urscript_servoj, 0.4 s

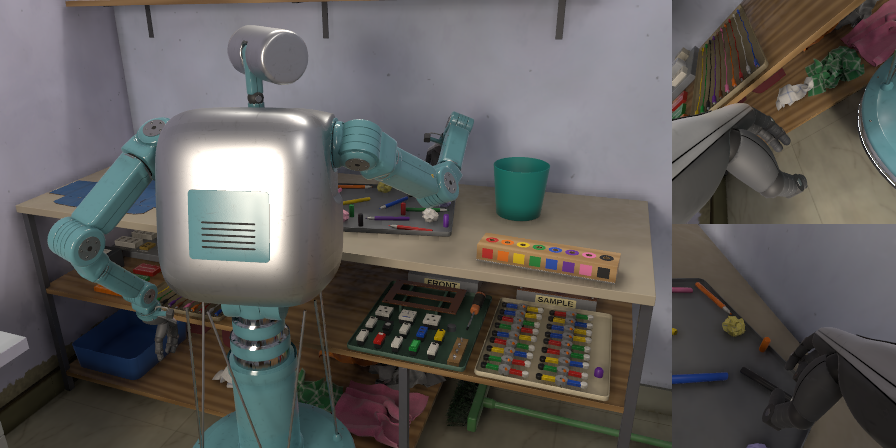R joints 58 33 -3 71 54 -86 -15, 642 -367 832, -7 23 -97, 96 28 -1, 19, tips 17 23 106, 17 71 108, 6 44 74. L joints -44 24 -2 104 5 -23 20, 111 323 479, -26 0 -97, -97 0 26, 46, tips 15 -16 124, 21 -77 125, 4 -77 125. Torso joints 185. Base. Camera -1249 -470 1456, 90 19 -38, 19 -98 -4
servoj([1.0102, 0.5783, -0.0582, 1.2478, 0.9385, -1.4956, -0.2551]) # right
rq_move(204) # right
set_thumb([0.017, 0.023, 0.106]) # right
set_index([0.017, 0.071, 0.108]) # right
set_middle([0.006, 0.044, 0.074]) # right
servoj([-0.7752, 0.4271, -0.0369, 1.8165, 0.0883, -0.3934, 0.3433]) # left
rq_move(132) # left
set_thumb([0.015, -0.016, 0.124]) # left
set_index([0.021, -0.077, 0.125]) # left
set_middle([0.004, -0.077, 0.125]) # left
set_torso([0.185])
set_base([0.000, 0.000, 0.0000])

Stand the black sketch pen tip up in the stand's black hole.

servoj([1.0433, 0.5550, -0.1439, 1.1790, 0.8247, -1.3818, -0.3254]) # right
rq_move(203) # right
set_thumb([0.017, 0.023, 0.107]) # right
set_index([0.017, 0.072, 0.108]) # right
set_index([0.021, -0.078, 0.125]) # left
